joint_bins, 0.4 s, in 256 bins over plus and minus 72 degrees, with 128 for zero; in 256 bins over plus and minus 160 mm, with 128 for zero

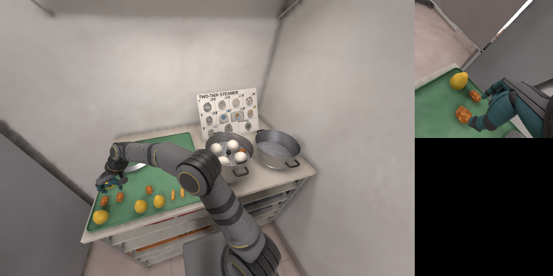R joints -28 38 20 73 20 46 -59, 413 431 83, 0 0 -100, 1 100 0, 28, tips 12 12 105, 13 67 106, 6 37 62. Torso joints 436. Base. Camera 21 136 617, 73 -21 -65, -27 -96 0

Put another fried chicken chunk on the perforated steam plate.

127 132 125 133 133 120 121 88 128 128 128 128 128 128 128 128 128 128 128 128 128
